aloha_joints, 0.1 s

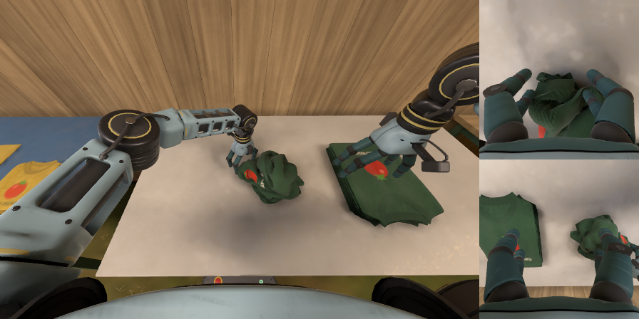R joints 143 82 -124 127 -73 101 135, 355 -316 260, 0 0 -100, 0 100 0, 112, tips 19 -66 131, 19 66 131, -19 66 131, -19 -66 131. L joints 89 -1 -113 55 -78 71 6, 537 -13 45, 0 1 -100, 67 -74 -1, 80, tips 19 48 131, 19 -48 131, -19 -48 131, -19 47 131. Torso joints 689. Base. Head 0 52. Camera 129 -2 582, 61 0 -79, 0 -100 0
[1.551, -0.018, -1.969, 0.959, -1.354, 1.240, 0.105, 0.71, 0.019, 0.048, 0.131, 0.019, -0.048, 0.131, -0.019, -0.048, 0.131, -0.019, 0.047, 0.131, 2.497, 1.426, -2.167, 2.215, -1.280, 1.755, 2.348, 1.00, 0.019, -0.066, 0.131, 0.019, 0.066, 0.131, -0.019, 0.066, 0.131, -0.019, -0.066, 0.131, 0.689, 0.000, 0.000, 0.000, -0.002, 0.907]

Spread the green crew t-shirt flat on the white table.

[1.545, -0.019, -1.973, 0.959, -1.361, 1.228, 0.112, 0.72, 0.019, 0.048, 0.131, 0.019, -0.048, 0.131, -0.019, -0.048, 0.131, -0.019, 0.048, 0.131, 2.497, 1.426, -2.167, 2.215, -1.279, 1.755, 2.349, 1.00, 0.019, -0.066, 0.131, 0.019, 0.066, 0.131, -0.019, 0.066, 0.131, -0.019, -0.066, 0.131, 0.689, 0.000, 0.000, 0.000, -0.002, 0.907]
